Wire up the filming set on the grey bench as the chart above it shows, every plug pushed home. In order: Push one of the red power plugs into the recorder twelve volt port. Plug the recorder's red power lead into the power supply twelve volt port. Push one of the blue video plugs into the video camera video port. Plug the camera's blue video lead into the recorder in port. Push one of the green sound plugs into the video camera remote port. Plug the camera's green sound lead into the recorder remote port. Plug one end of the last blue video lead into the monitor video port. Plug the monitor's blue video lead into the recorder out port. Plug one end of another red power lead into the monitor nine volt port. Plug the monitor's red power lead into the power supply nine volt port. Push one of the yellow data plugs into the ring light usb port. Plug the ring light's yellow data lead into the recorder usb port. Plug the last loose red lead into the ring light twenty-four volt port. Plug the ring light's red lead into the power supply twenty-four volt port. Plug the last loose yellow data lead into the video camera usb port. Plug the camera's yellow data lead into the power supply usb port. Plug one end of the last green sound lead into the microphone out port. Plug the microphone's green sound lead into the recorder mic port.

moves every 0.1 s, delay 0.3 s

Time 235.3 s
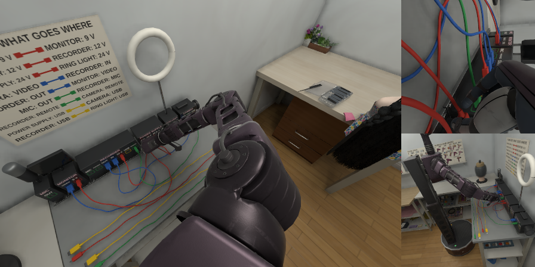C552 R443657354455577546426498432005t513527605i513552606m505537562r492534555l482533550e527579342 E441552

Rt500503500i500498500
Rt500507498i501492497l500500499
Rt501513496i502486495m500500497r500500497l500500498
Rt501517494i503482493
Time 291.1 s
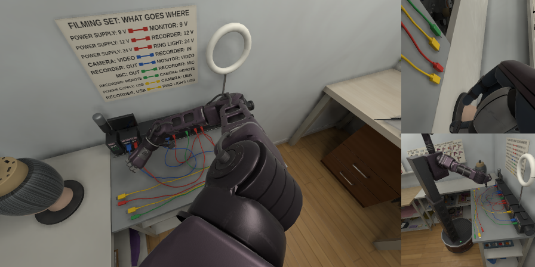C552 R440642324435575508481493402013t513522605i513557605m505536562r492534555l482533550e527582340 E441552

R491500480502482498500e473509488
R495500487501488498500e481505492
Re492502496
R500500497
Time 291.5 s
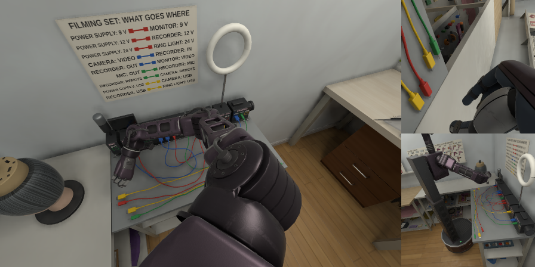C552 R429644308438575478530497405013t513522605i513557605m505536562r492534555l482533550e509590334 E441552

hold
hold
hold
hold
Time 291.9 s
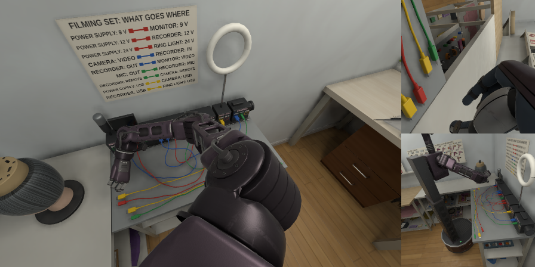C552 R428644305442577472540497408013t513522605i513557605m505536562r492534555l482533550e505592332 E441552

hold
R501499500
hold
R501500499
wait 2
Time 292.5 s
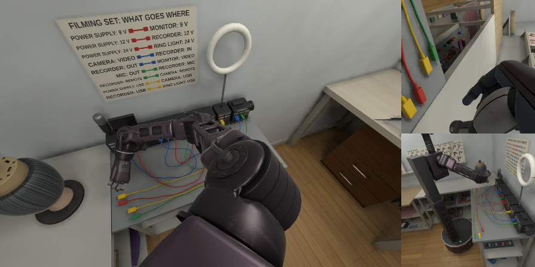C552 R428644304442577472540497408013t513522605i513557605m505536562r492534555l482533550e505592332 E441552

R498511497
R497523495
R496534493500501500500
R495540493501502501500
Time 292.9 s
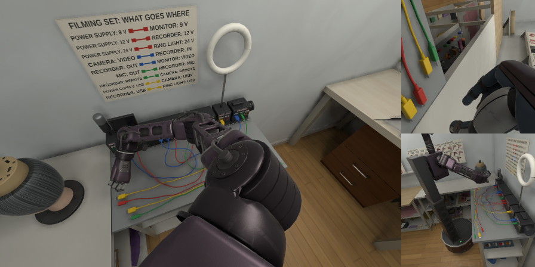C552 R428645304442577472540497408013t513522605i513557605m505536562r492534555l482533550e505592332 E441552

R497536495
R499528497
R500520498
R500514499t500506500i500496500
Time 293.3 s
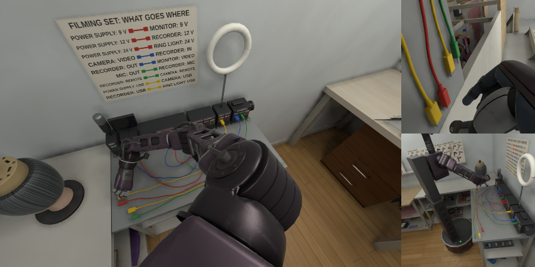C552 R427660302441576473538497408013t513522605i513557605m505536562r492534555l482533550e501597326 E441552

R500508499
R500504499t500506500i500496500
Rt501506500i500495500
R500501499500500499500t501502500i500498500
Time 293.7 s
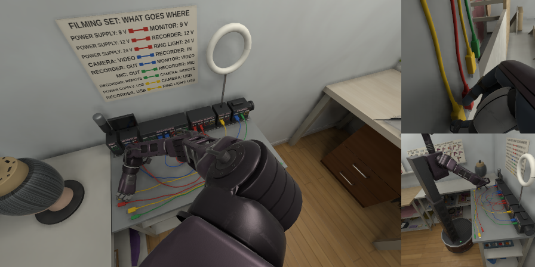C552 R426668302441576474538497408009t513524605i513556605m505536562r492534555l482533550e497601321 E441552

Rt502506498i501495499m500500499
Rt503510496i502491497m500500497r500500497l501500498
Ri501491497
Rt502510497i501490497m500500497
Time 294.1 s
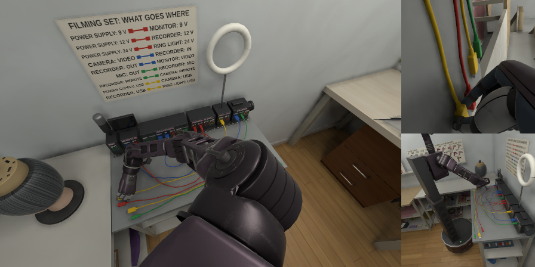C552 R426668302441577474538497408006t511527605i513554606m505536562r492534555l482533550e496601321 E441552

Rm500500497r500500498l501500498
hold
hold
R500491499t502511497i502487496m500500497r500500498l500500498
R501480499500502500500t502512497
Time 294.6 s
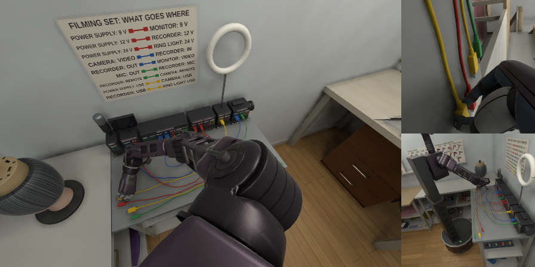C552 R426668302441577474538497408004t512529604i513553605m505537558r492534552l483533547e496601320 E441552

R504469501500507500500t501509498i502491497r500500498l500500498
R509463502500513500500t501511497i502490497m500501498r500501498
R513460503500516500500i502489496l500501499
R516461505500518501500t501513496i501488496l500501499
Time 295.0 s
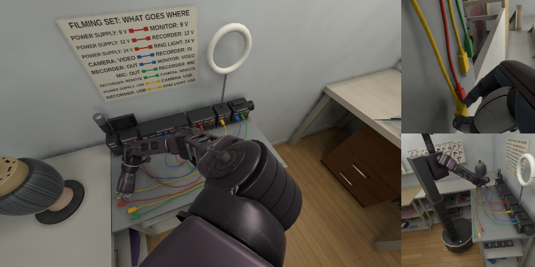C552 R427663302441577475536497407004t512528605i513553605m505537555r492534550l483533545e499600323 E441552

R519469510499519501500t502513496r499501499
R523478515499518501500m500500499l500501499
R527488521499518500500
R529495526500519500500
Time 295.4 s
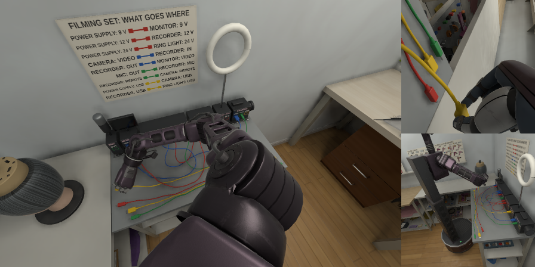C552 R431649304437577488516498401004t511528605i513552605m505538553r492535548l482534544e515593333 E441552

R531499529500519500500
R531501530500518500500t501510497i501492498r500501499
R531501530500518500500t501508497i501493498m500500501r500501500
R530501530500518501500t501506498i501494498m500500502r500500501l500500501
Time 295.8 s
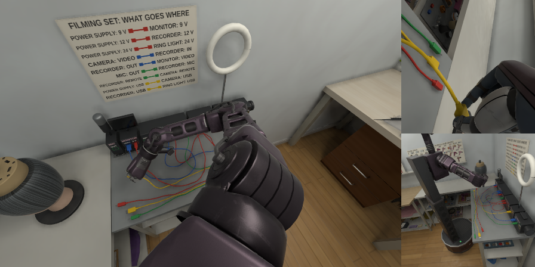C552 R443643316436577508485497401004t512528605i513552605m505537552r491535548l482535543e532586338 E441552

R531501530500519500500
R531502530500519500500m500500502r500499502l500500502
R531501530501519500500t501507498
R531501530501518500500
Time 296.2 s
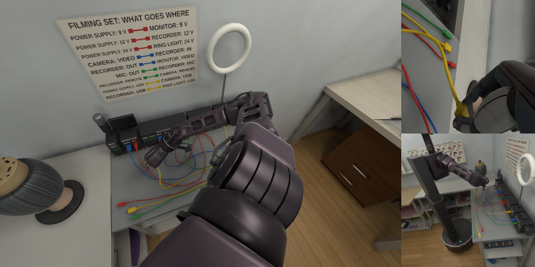C552 R456643330440577524459497409005t512528604i513553605m505537554r491536548l482535544e546577339 E441552

R530501530500518500500t500508498i501492498
R530502530500519500500t500509498i501491498r500500499l501500499
R529503530500519499500t501510497i502490497m500500499r500501499
R527505531501519499500t501511497i502488497r500501498l500500498
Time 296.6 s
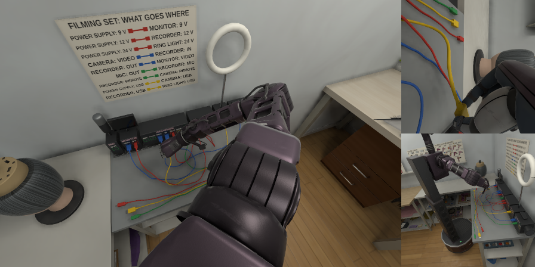C552 R468643342448577538439497421005t512528604i513553605m505537555r491535549l482535545e556569338 E441552

R520511531501519500500t501512496i502487496m500500498
R513517529501518500500
R503522524500515500500
R496524520500511500500t502513496
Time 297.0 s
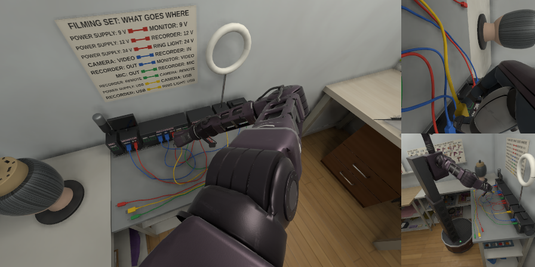C552 R481645357462577552418497443004t511528604i513553605m505537554r492536548l482535544e564568334 E441552

R492519516500507500500
R493512513500504500500
R496505507
Rt501509497i501491497m500501500
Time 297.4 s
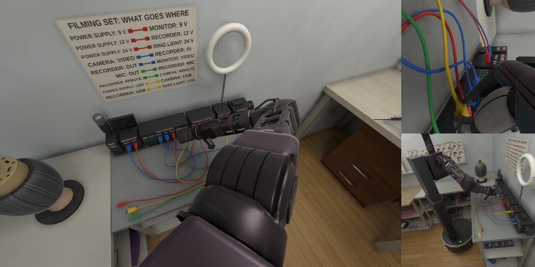C552 R483655368472577558408497460004t511528604i513553605m505537553r492536547l481535543e562577331 E441552

R499499500501500499500t501506498i501494498m500500501
Rm500500502r500500501l501500501
Rt501506499l501500502
Rm500500502r500499502
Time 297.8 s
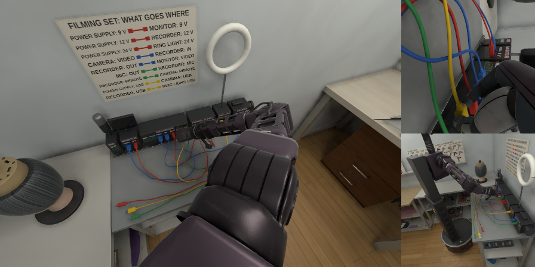C552 R481657370474577558407497463005t511528604i513553605m505538553r492536547l481535543e559580331 E441552

R499499501499499501500
R499498504499498501500
R498498506499498501500
R497498506
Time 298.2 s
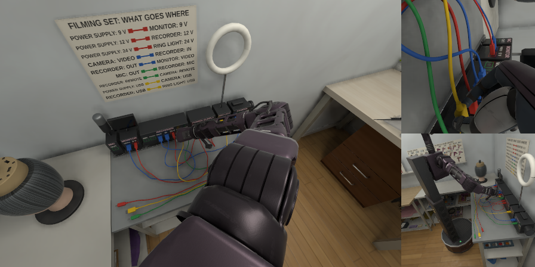C552 R481657371474577559407497462005t512528605i513553605m505537555r492535549l482535545e559580332 E441552

R497499505
R498499504
R498499503500500500500t500507498i501493499
R499500502t499509497i501492498
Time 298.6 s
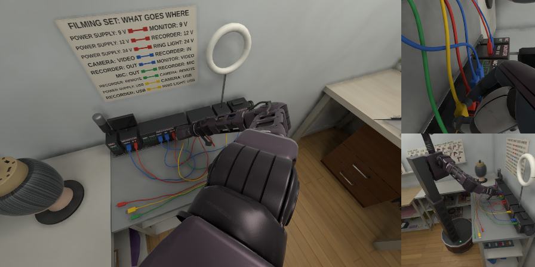C552 R481656373472577557408496461005t512528605i513553605m505537556r492535550l482535545e558580332 E441552

Rt499508498i501493499
Rt499509498i501492498
Rt500510497i501491497m500500499r500501499l500500499
Rt500512496i501489496m500500498r500501498
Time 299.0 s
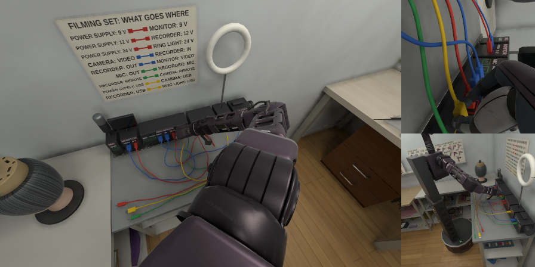C552 R480656374472577557408496460005t512528605i513553605m505537556r492535550l482535545e557580333 E441552

R500500498t500513496i501488496l500500498
R501499496m500500498
R502499494t501512496i502490497r500500499
R502499493t501508498i501493498
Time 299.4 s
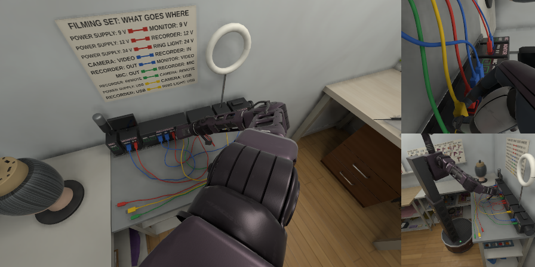C552 R480656374472577557408496460005t512528605i513552605m506537554r492536548l482535544e557580333 E441552

R501500494t501506498i501494498m500500501r500500501l500500501
Rm500500502
Rm500500503r500499502l500500502
hold
